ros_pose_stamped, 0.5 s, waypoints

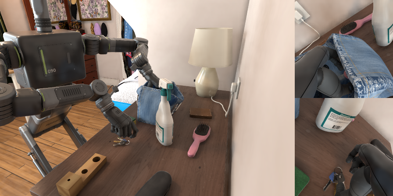R 473 18 31, 0 0 -100, 98 20 0, 32, tips 15 15 108, 16 79 109, 6 43 74, -10 40 66, -22 39 60. L 448 280 93, 3 -14 -99, -97 -24 0, 37, tips 15 -21 124, 24 -73 125, 6 -73 125, -10 -40 65, -22 -39 59. Base. Camera 925 -401 472, -56 72 -40, 79 61 -2
right_pose: {position: {x: 0.4731, y: 0.0178, z: 0.0310}, orientation: {x: 0.633, y: 0.774, z: 0.000, w: 0.000}}
right_gripper: {position: 0.0318}
right_thumb: {thumb_x: 0.0152, thumb_y: 0.0145, thumb_z: 0.1084}
right_index: {index_x: 0.0157, index_y: 0.0792, index_z: 0.1091}
right_middle: {middle_x: 0.0064, middle_y: 0.0434, middle_z: 0.0741}
right_ring: {ring_x: -0.0101, ring_y: 0.0401, ring_z: 0.0660}
right_little: {little_x: -0.0216, little_y: 0.0390, little_z: 0.0600}
left_pose: {position: {x: 0.4485, y: 0.2796, z: 0.0934}, orientation: {x: 0.786, y: -0.615, z: 0.056, w: 0.045}}
left_gripper: {position: 0.0374}
left_thumb: {thumb_x: 0.0154, thumb_y: -0.0206, thumb_z: 0.1243}
left_index: {index_x: 0.0241, index_y: -0.0733, index_z: 0.1253}
left_middle: {middle_x: 0.0061, middle_y: -0.0726, middle_z: 0.1249}
left_ring: {ring_x: -0.0099, ring_y: -0.0400, ring_z: 0.0653}
left_little: {little_x: -0.0215, little_y: -0.0393, little_z: 0.0595}
base: {forward: 0.0000, left: 0.0000, turn_left: 0.000}

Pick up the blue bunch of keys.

right_pose: {position: {x: 0.4737, y: 0.0177, z: 0.0040}, orientation: {x: 0.633, y: 0.774, z: 0.000, w: 0.000}}
right_gripper: {position: 0.0322}
right_thumb: {thumb_x: 0.0152, thumb_y: 0.0143, thumb_z: 0.1084}
right_index: {index_x: 0.0157, index_y: 0.0795, index_z: 0.1093}
right_middle: {middle_x: 0.0063, middle_y: 0.0440, middle_z: 0.0732}
right_ring: {ring_x: -0.0102, ring_y: 0.0402, ring_z: 0.0660}
right_little: {little_x: -0.0213, little_y: 0.0390, little_z: 0.0602}
left_pose: {position: {x: 0.4474, y: 0.2866, z: 0.1613}, orientation: {x: 0.786, y: -0.615, z: 0.053, w: 0.043}}
left_gripper: {position: 0.0411}
left_thumb: {thumb_x: 0.0154, thumb_y: -0.0176, thumb_z: 0.1243}
left_index: {index_x: 0.0241, index_y: -0.0764, index_z: 0.1253}
left_middle: {middle_x: 0.0061, middle_y: -0.0766, middle_z: 0.1249}
left_ring: {ring_x: -0.0100, ring_y: -0.0401, ring_z: 0.0656}
left_little: {little_x: -0.0209, little_y: -0.0395, little_z: 0.0586}
base: {forward: 0.0001, left: -0.0001, turn_left: 0.000}
